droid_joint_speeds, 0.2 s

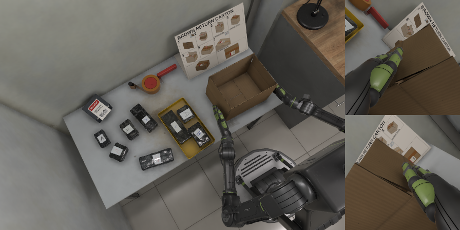R joints -6 28 -26 104 5 -5 112, 464 -93 123, 42 90 -8, 89 -43 -16, 30, tips 55 104 74, 27 144 97, 5 153 102, -18 145 97, -40 123 85. L joints -3 36 -29 104 30 -2 94, 462 114 125, 37 -93 -8, -91 -38 17, 29, tips 56 -104 74, 26 -141 100, 4 -153 102, -17 -142 102, -40 -123 85. Torso joints 456. Base. Camera 225 518 1482, 28 -9 -96, -50 -87 -6

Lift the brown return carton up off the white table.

[0.00, -0.15, -0.01, 0.05, -0.05, -0.08, -0.07, 0.69, 0.000, 0.000, 0.000, 0.000, 0.000, 0.000, 0.000, 0.000, 0.000, 0.000, 0.000, 0.000, 0.000, 0.000, 0.000, -0.05, -0.19, 0.06, 0.07, -0.08, -0.10, -0.09, 0.70, 0.000, 0.000, 0.000, 0.000, 0.000, 0.000, 0.000, 0.000, 0.000, 0.000, 0.000, 0.000, 0.000, 0.000, 0.000, 0.000, 0.000, 0.000, 0.00]
